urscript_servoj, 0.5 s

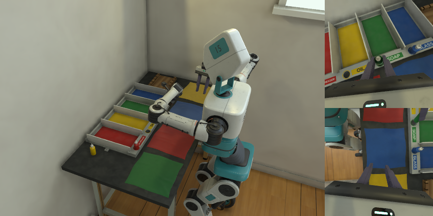R joints 65 105 -48 132 118 -89 -48, 272 -343 970, 5 26 -97, 98 -18 0, 46. L joints 94 1 -94 96 -120 82 -94, 495 -101 909, 54 -11 -84, -20 -98 0, 29. Torso joints 305. Base. Camera -115 1294 2058, 31 -74 -60, -92 -39 1
servoj([1.1414, 1.8315, -0.8453, 2.3102, 2.0565, -1.5449, -0.8349]) # right
rq_move(164) # right
servoj([1.6328, 0.0247, -1.6422, 1.6759, -2.0958, 1.4335, -1.6354]) # left
rq_move(198) # left
set_torso([0.305])
set_base([0.000, 0.000, 0.0000])

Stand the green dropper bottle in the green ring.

servoj([1.6140, 0.0243, -1.6627, 1.6765, -2.1178, 1.4174, -1.6232]) # left
rq_move(205) # left
set_base([0.000, 0.000, 0.0002])
